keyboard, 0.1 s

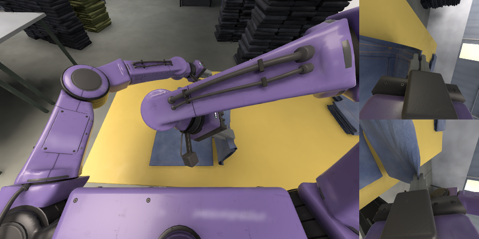R 140 316 146, 83 56 -1, 56 -83 0, 3. L 154 414 547, 79 44 42, 49 -87 -1, 7. Base. Head 0 58. Camera 1342, 0 85 53, 100 0 0

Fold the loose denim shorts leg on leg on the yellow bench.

R> d3 r2 x2 L> d2 x1
